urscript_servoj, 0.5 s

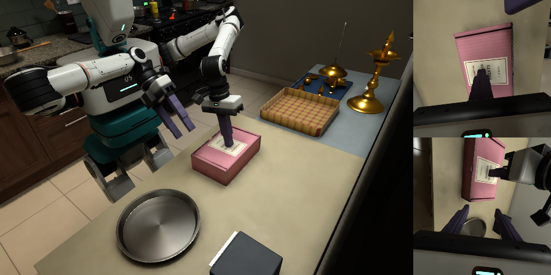R joints 118 18 -90 127 -104 91 14, 416 -10 155, 66 6 -75, 74 7 67, 70. L joints 121 26 -114 98 -75 74 -18, 503 106 80, 21 1 -98, -97 -10 -21, 0. Torso joints 268. Camera 923 -416 613, -56 56 -60, 73 68 -5
servoj([2.0592, 0.3071, -1.5646, 2.2128, -1.8123, 1.5947, 0.2518]) # right
rq_move(115) # right
servoj([2.1150, 0.4490, -1.9856, 1.7094, -1.3085, 1.2894, -0.3146]) # left
rq_move(255) # left
set_torso([0.268])

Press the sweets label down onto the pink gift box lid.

servoj([2.0900, 0.5145, -1.4870, 2.1405, -1.5861, 1.5987, -0.0253]) # right
servoj([2.1737, 0.4680, -1.9935, 1.8155, -1.2807, 1.2823, -0.2456]) # left
rq_move(254) # left
